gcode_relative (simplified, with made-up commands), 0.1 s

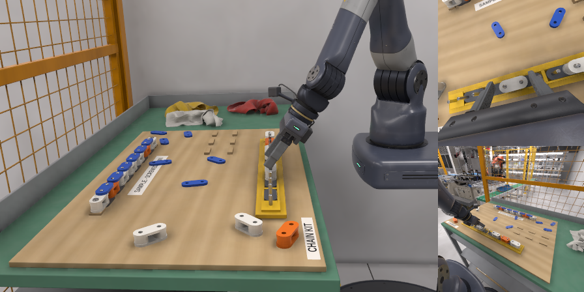R 412 225 78, 57 0 -82, 0 -100 -1, 73. Base. Camera 398 1256 422, 13 -95 -29, -99 -12 -5

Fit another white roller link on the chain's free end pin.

G91 G1 X8.8 Y11.4 Z5.8 A0.0 B0.0 C1.5 S41.8
